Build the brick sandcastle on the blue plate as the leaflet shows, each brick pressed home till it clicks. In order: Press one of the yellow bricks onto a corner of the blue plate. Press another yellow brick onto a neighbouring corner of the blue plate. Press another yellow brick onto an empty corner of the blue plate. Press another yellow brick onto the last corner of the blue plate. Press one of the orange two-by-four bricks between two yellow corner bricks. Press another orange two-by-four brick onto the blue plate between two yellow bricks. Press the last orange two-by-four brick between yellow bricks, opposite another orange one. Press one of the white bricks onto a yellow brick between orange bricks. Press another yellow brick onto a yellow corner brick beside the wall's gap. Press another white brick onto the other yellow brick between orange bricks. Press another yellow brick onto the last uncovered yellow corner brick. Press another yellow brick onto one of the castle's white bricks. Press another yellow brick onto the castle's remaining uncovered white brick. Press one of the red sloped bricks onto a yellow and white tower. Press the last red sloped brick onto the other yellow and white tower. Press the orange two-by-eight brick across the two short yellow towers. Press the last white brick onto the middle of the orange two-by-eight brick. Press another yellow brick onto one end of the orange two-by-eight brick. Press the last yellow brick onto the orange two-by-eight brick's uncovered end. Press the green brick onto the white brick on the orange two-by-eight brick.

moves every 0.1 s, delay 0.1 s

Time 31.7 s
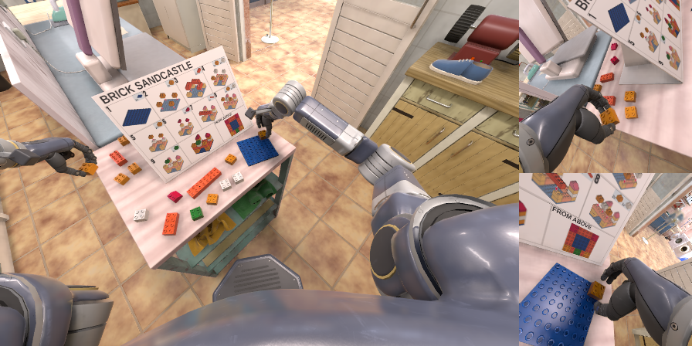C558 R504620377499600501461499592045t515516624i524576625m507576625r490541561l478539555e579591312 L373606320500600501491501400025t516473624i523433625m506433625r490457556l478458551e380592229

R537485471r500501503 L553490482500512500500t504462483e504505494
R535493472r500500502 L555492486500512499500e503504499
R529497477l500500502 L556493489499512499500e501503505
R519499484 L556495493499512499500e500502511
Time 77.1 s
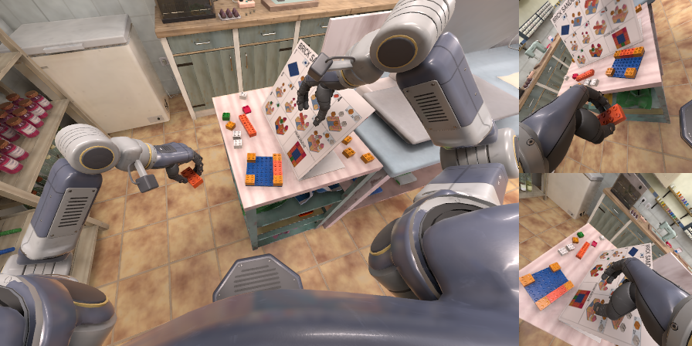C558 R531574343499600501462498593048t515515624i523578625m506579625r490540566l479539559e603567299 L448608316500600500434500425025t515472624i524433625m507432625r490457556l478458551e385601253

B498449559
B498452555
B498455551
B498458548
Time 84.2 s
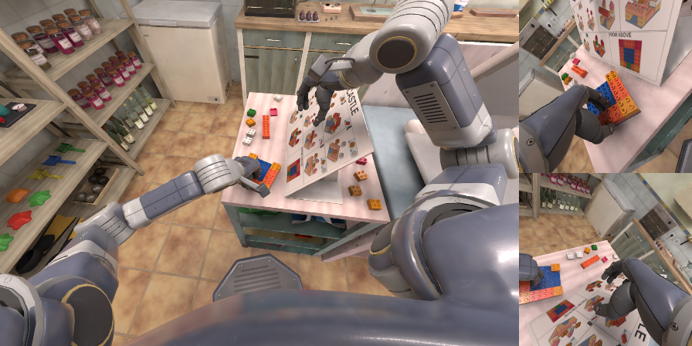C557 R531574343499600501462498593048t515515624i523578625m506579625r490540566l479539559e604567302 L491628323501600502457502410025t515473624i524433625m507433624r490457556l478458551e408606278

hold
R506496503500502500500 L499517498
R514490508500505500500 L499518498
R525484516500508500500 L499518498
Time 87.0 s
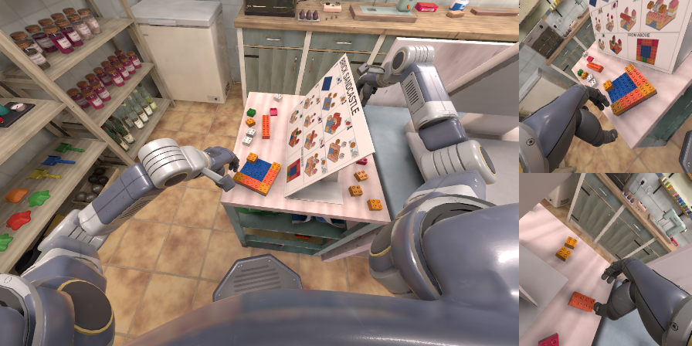C558 R596611403500600500501500600048t515515624i523578625m506579625r490540566l479539559e602577301 L474613319501600502457502410049t515485625i524421625m506421626r490459566l479461559e397601271

R497514492500494500500e502506494
R498506495500497500500
hold
hold
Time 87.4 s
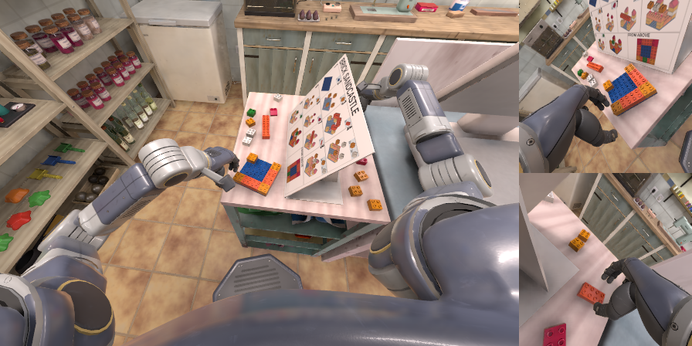C558 R595619400500600500491500600048t515515624i523578625m506579625r490540566l479539559e603582297 L474613319501600502457502410049t515485625i524421625m506421626r490459566l479461559e397601271

hold
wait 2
R498498499
hold
hold
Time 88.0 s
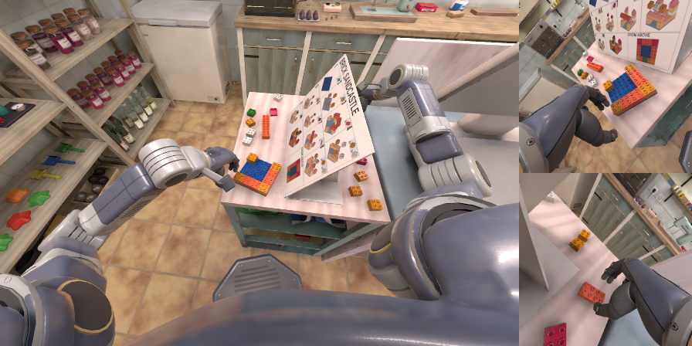C558 R595619400500600500491500600048t515515624i523578625m506579625r490540566l479539559e603582297 L474613319501600502457502410049t515485625i524421625m506421626r490459566l479461559e397601271

hold
R499508498 L496495504
R498518498t500503500i500497500m500497500 L492490510
R498521498t501507499m500497499 L487480517
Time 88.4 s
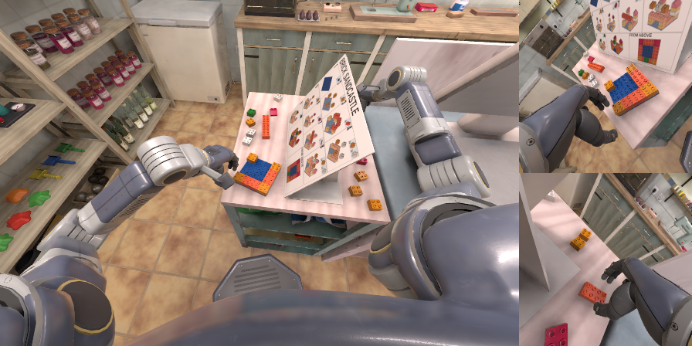C558 R594622399500600500491500600048t515515624i523578625m506578625r490540566l479539559e603583297 L473612320501600502457502410049t515485625i524421625m506421626r490459566l479461559e397601271

R499519499t500503500m500497500 L483470523
R499514499500501500500t500509500i500490500m500490500 L482463525500499500500
R499508499t500510500i500488500m500489500 L482459525e494469519
Rt500511500i500488500m500488500 L482458525e495467518
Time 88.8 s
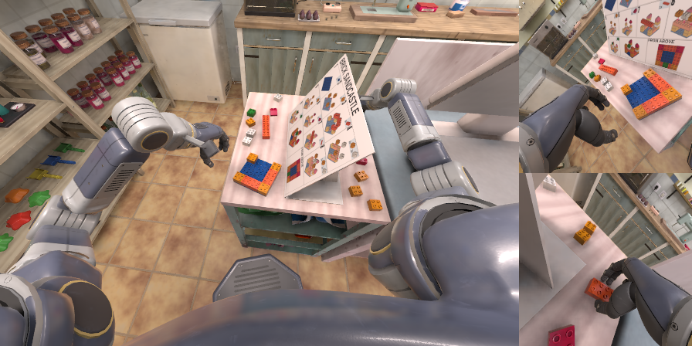C558 R594629399500600500492500600033t515523624i523571625m506571625r490540566l479539559e602587296 L466599330501600502458502409049t515485625i524421625m506421626r490459566l479461559e395593277

Rt501506499i500497499m500497499 L482458525e497469516
Rt502522493i499491497m499491496r500501498l500500498 L482459525500499500500e498469514
Rt504537484i498484494m499484492r500500497 L482461525e501472513
Rt504539482i497482493m499482491r500500497l501500497 L484467523e501476510
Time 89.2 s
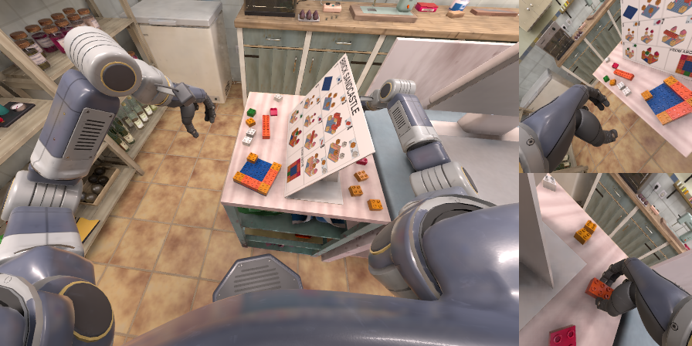C558 R594629399500600500492500600026t515526624i524568625m506568625r490540565l479539558e602587296 L458581342501600501459502409049t515485625i524421625m506421626r490459566l479461559e394579284

R500498499t504539482i497478493m499479491r500500497 L485475519e501482507
R500491499r500500497l501501498 L489484513
R500482501r500500497l500500498 L493492508
R501471512i498478492r500500497l500500498 L496497503
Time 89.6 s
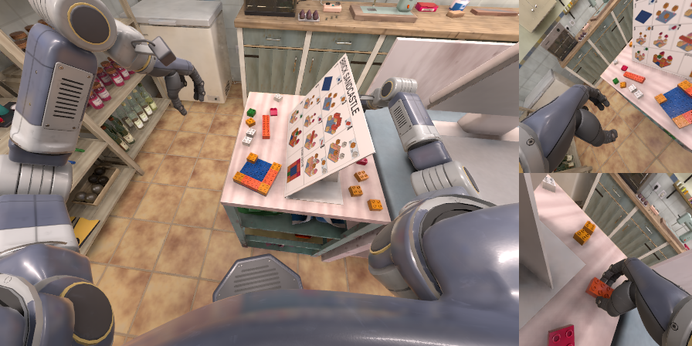C558 R594627399500600500492500600025t515527624i523568626m506567625r490540561l479540555e602587296 L453571349501600501459502409049t515485625i524421625m506421626r490459566l479461559e394570287

R501462524
R500454527500501500500t504538483r500501497l500501498e486462531
R498450523e485460528 L499500499
R496447516e485463522
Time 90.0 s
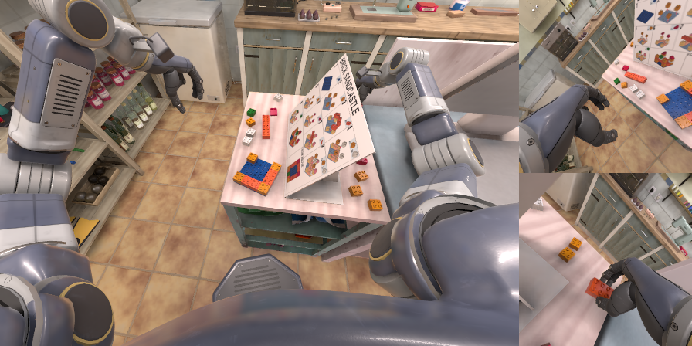C558 R595610409500600500493500600025t515527624i524567625m506567625r491540558l479540553e598575305 L452571350501600502459502409049t515485625i524421625m506421626r490459566l479461559e394569287

R493445508t504537484i497480493m500480492r499501499l500501499e488466515
R491445499
R488446491
R485449483t504536484i497481493m498481491r500501499l500501499
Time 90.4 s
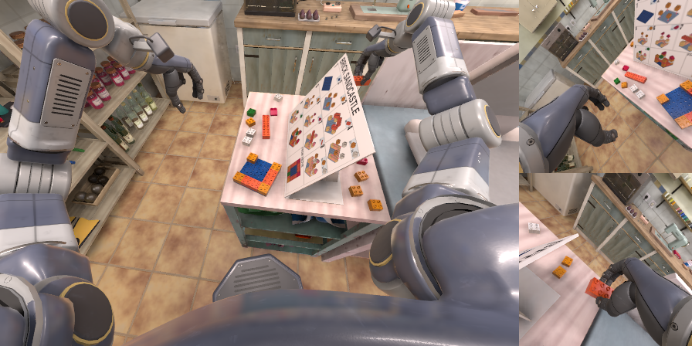C558 R592587412500600500493500600025t515527624i524567625m508568626r490541557l478541552e594560312 L453571350501600502459502409049t515485625i524421625m506421626r490459566l479461559e394569288

R483452476500499500500t504535485
R482456470500497500500r500502499e512484489
R482459466500497500500m498481492
R481462463500496500500t505537484
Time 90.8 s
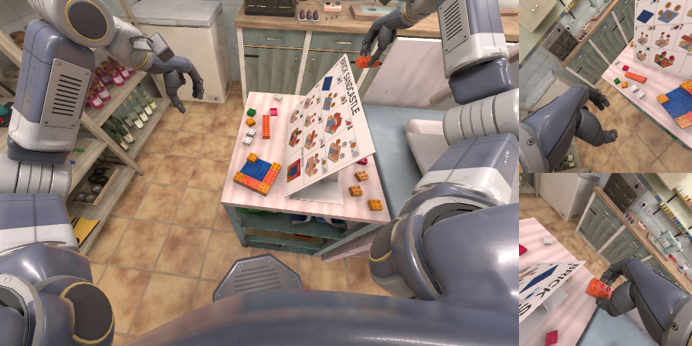C558 R585567401500600500490500600025t515527624i524567625m507567625r490543556l478542551e599553308 L453571350501600502459502409049t515485625i524421625m506421626r490459566l479461559e394569288

R480464461500495500500
R480467458499494500500
R479470456499492501500e510490487
R479472455499491501500t505538483i497480493m500480491e509491488
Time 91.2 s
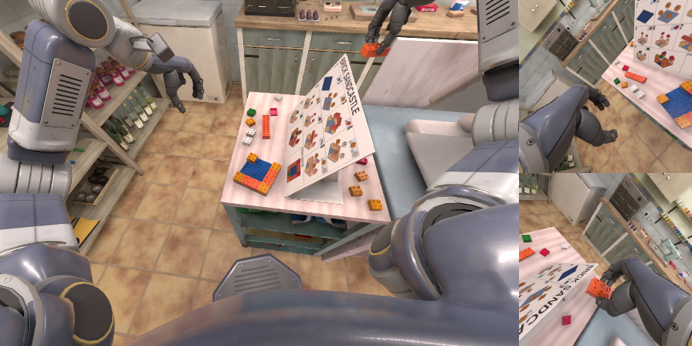C558 R577552385501600501483499598025t515527624i524567625m505567625r490543556l478542551e604549302 L453571350501600502459502409049t515485625i524421625m506421626r490459566l479461559e394569288

R480474453499490500500e506497492
R480477452500488500500e506500492
R480480451500486501500
R480483450499485501500
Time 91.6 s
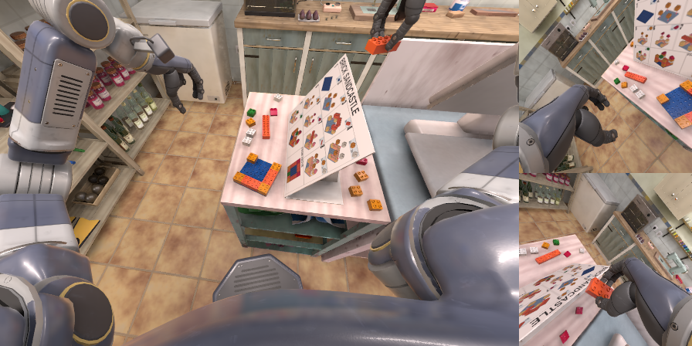C558 R568542365501600501467499594025t516527624i523567625m505567625r490543556l478542551e608547297 L452571350501600502459502409049t515485625i524421625m506421626r490459566l479461559e394570288

R480486449499483500500e506499491
R482492449499482500500e511496482
R485498451499481500500e513497478
R491507461499483501500e512503479
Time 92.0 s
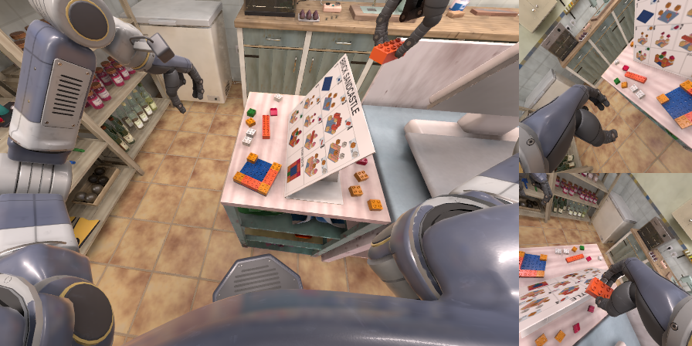C558 R561537343501600501445500584025t516527624i523567625m505567625r490543556l478542551e612546292 L453571350501600502459502409049t515485625i524421625m506421626r490459566l479461559e394570288

R496514474499486501500e511509481
R499514487499490501500t503538483i498479493e508509486
R501510496499494501500e504506493
R501505499e501503498
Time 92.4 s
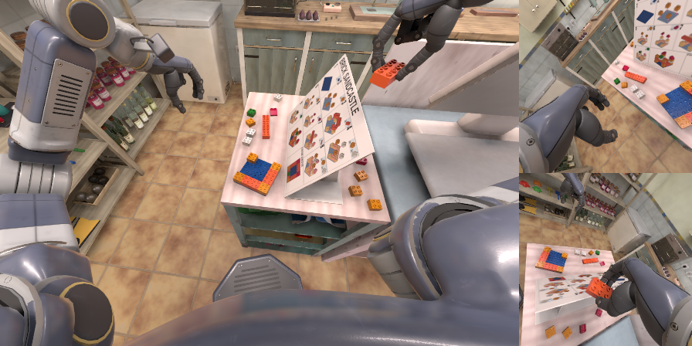C558 R559542334500600500431500572025t515527624i523567625m505567625r490543556l478542551e616548284 L452571350501600502459502409049t515485625i524421625m506421626r490459566l479461559e394570288

Re500501500
hold
R499499498
hold
B500502495
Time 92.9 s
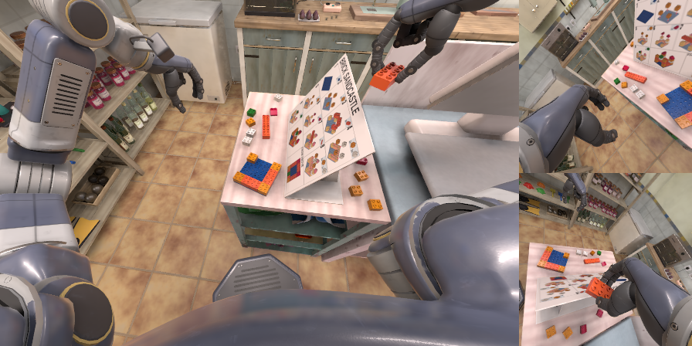C558 R560543334500600500430500571025t515527624i523567625m505567625r490543556l478542551e617549283 L452571350501600502459502409049t515485625i524421625m506421626r490459566l479461559e394569288

B499505485
B499509474
B499513465
B498516456
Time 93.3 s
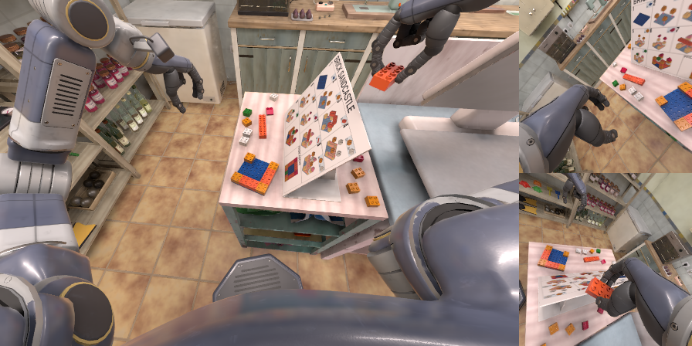C558 R560543334500600500430500571025t515527624i523567625m505567625r490543556l478542551e617549282 L452571350501600502459502409049t515485625i524421625m506421626r490459566l479461559e394570288

B498518447
B498521439
B498524433
Rt503537484i498480493m500481492 B498525428
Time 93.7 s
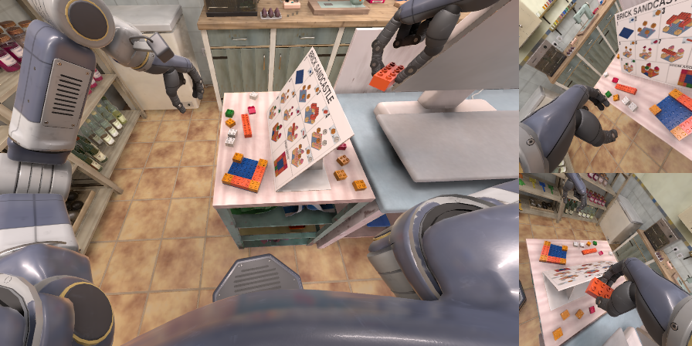C558 R560543334500600500430500571025t515527624i523567625m505567625r490543556l478542551e617549283 L452571350501600502459502409049t515485625i524421625m506421626r490459566l479461559e394570288

B498526424
B498527422
B498528421
B498528421
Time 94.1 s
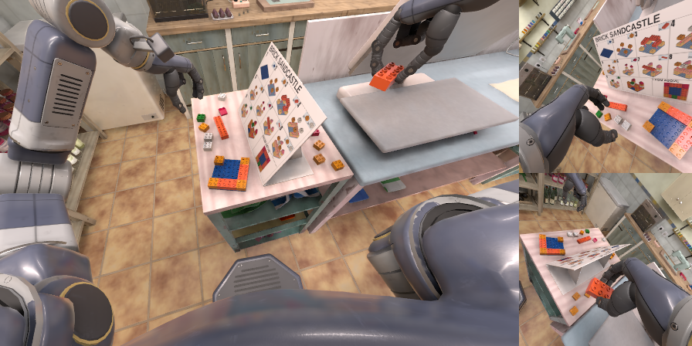C558 R560543334500600500430500571025t514527624i523567625m506567625r490543556l478542551e617549283 L452571350501600502459502409049t515485625i524421625m506421626r490459566l479461559e394570288

B498527423
B498526426
B498524431
B498522437
